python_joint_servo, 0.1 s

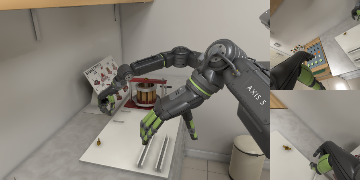R joints 99 31 -108 63 80 -51 42, 686 -224 124, -1 2 -100, 100 -3 -1, 10, tips 15 29 124, 15 64 125, 6 43 75, -10 40 66, -22 39 59. L joints 112 65 -73 124 87 -96 58, 405 248 317, 0 -1 -100, -100 -1 0, 96, tips 15 12 123, 21 -106 124, 4 -106 125, -13 -107 122, -28 -104 102. Torso joints 425. Base. Camera 436 693 626, 10 -92 -39, -99 -10 -4
right.servo_j([1.728, 0.546, -1.893, 1.108, 1.398, -0.886, 0.728])
right.gripper.move(0.010)
right.move_thumb(0.015, 0.029, 0.124)
right.move_index(0.015, 0.064, 0.125)
right.move_middle(0.006, 0.043, 0.075)
right.move_ring(-0.010, 0.040, 0.066)
right.move_little(-0.022, 0.039, 0.059)
left.servo_j([1.958, 1.134, -1.278, 2.160, 1.514, -1.679, 1.019])
left.gripper.move(0.096)
left.move_thumb(0.015, 0.012, 0.123)
left.move_index(0.021, -0.106, 0.124)
left.move_middle(0.004, -0.106, 0.125)
left.move_ring(-0.013, -0.107, 0.122)
left.move_little(-0.028, -0.104, 0.102)
torso.move(0.425)
base.move(0.000, 0.000, 0.000)

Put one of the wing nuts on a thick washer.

right.servo_j([1.658, 0.423, -1.857, 1.001, 1.401, -0.855, 0.672])
right.gripper.move(0.011)
right.move_thumb(0.015, 0.028, 0.124)
right.move_index(0.015, 0.065, 0.125)
right.move_ring(-0.011, 0.040, 0.066)
right.move_little(-0.021, 0.039, 0.059)
